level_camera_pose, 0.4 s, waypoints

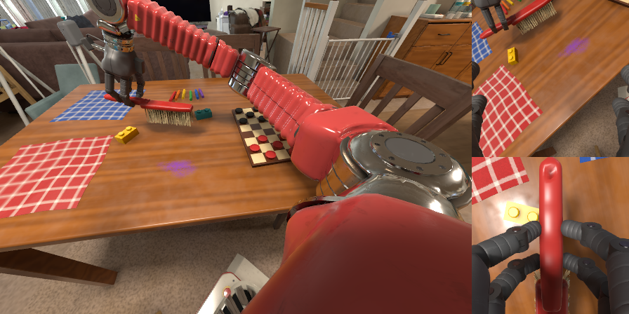R -336 234 471, -35 93 5, 11 -1 99, 15, tips 19 -14 145, 18 16 146, -18 16 146, -18 -15 145. L -279 67 84, 18 63 75, 79 36 -50, 126, tips 18 74 147, 18 -74 147, -18 -74 147, -18 74 147. Camera 361, 0 73 68, 100 0 0
R416559368465593505511499599015t500500500i500500500m500500500r500500500 L430517271518563575579536450126t500500500i500500500m500500500r500500500

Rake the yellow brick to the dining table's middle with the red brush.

R398558371464592514554509584000t500532481i500454467m500454467r500545468
